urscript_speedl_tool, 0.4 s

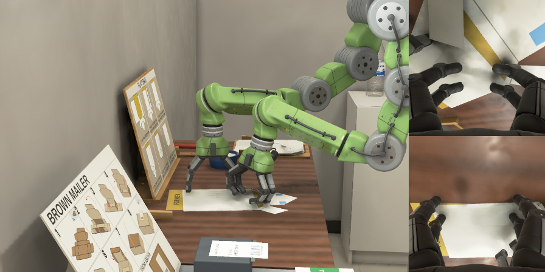R 22 602 1864, 0 100 -1, 100 0 4, 120, tips 19 -68 146, 18 68 146, -18 68 147, -18 -68 147. L 114 606 1758, -24 97 2, 73 19 -66, 44, tips 18 30 130, 18 -30 130, -18 -30 131, -18 30 130. Base. Camera 617, 0 24 97, 100 0 0

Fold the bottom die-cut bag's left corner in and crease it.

speedl(in_tool([0.000, 0.000, 0.000, 0.00, 0.00, 0.00]), a=5) # right
rq_move(12) # right
set_thumb([0.000, 0.000, 0.000]) # right
set_index([0.000, 0.000, 0.000]) # right
set_middle([0.000, 0.000, 0.000]) # right
set_ring([0.000, 0.000, 0.000]) # right
speedl(in_tool([-0.018, 0.093, -0.091, -0.15, -0.02, -0.13]), a=5) # left
rq_move(167) # left
set_thumb([0.000, 0.000, 0.000]) # left
set_index([0.000, 0.000, 0.000]) # left
set_middle([0.000, 0.000, 0.000]) # left
set_ring([0.000, 0.000, 0.000]) # left
set_base([0.000, 0.000, 0.000])
